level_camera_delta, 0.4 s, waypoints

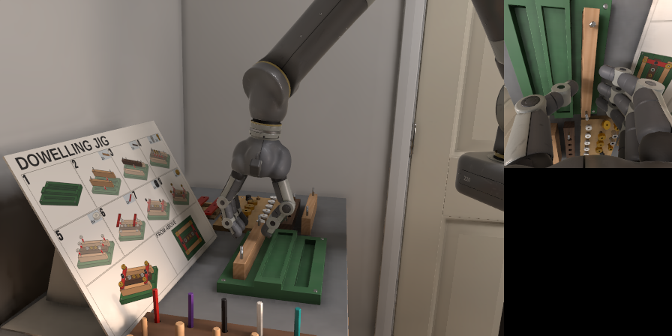R 8 300 797, -10 100 2, -97 -10 20, 32, tips 0 -28 176, 30 26 178, 0 27 178, -30 27 178. Base. Camera 1243, 0 23 97, 100 -2 0

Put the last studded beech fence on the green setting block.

R570479620500501497500t500500500i500500500m500500500r500500500 B500500500
